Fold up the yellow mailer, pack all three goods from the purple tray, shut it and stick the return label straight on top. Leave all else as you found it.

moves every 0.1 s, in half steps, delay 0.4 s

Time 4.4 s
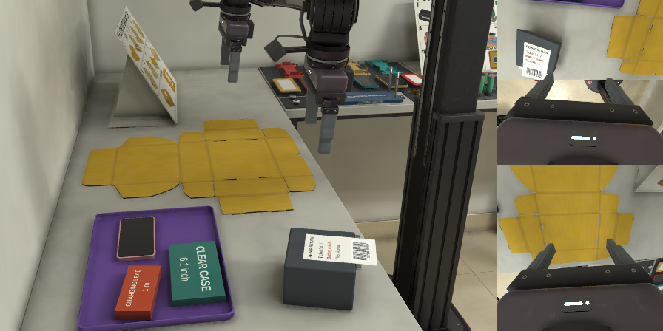C524 R490591594482597514478482596100e550561658 L527590494493599515491485598100e603509472

R535502568519454523500 L515434633535522505500
R529510570516452520500 L528436631534524503500
R524522569512450511500 L541444632531530503500
R520534564509452499500 L545466624525536504500
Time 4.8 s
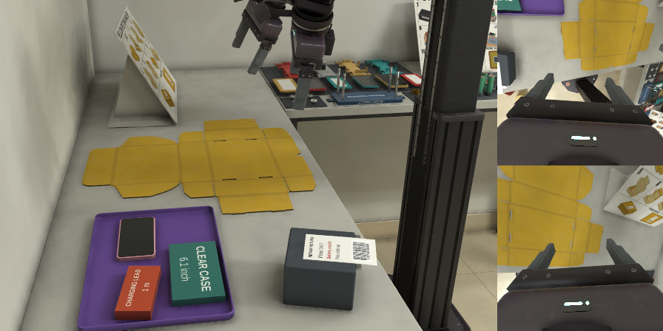C524 R499589609453586522460458581100e543550686 L523576523490591540504461592100e599511471

R520548554506458488500 L526530587506536513500
R522558546505464479500 L501594543487536524500
R526566538504468471500 L490626507472534522500
R534572532504472463500 L494636480462532519500
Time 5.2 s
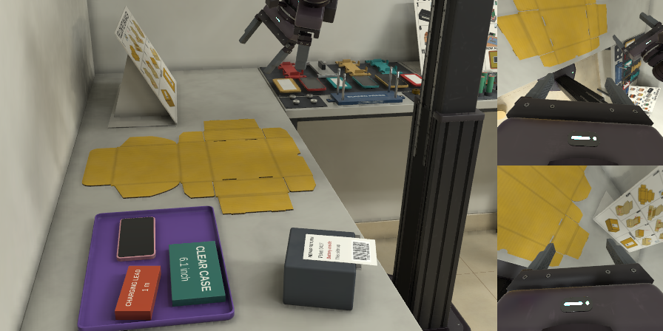C524 R504593624440579509438446557100e534528705 L530565551499580560525442578100e594517473

R544574532503476459500 L507638468455538516500
R551570531504480456500 L522636465450544513500e460530523
R555562527504484453500e487514485 L530626462448550509500e450516515
R556552522505490455500e481514479 L535610459452552509500e465522520
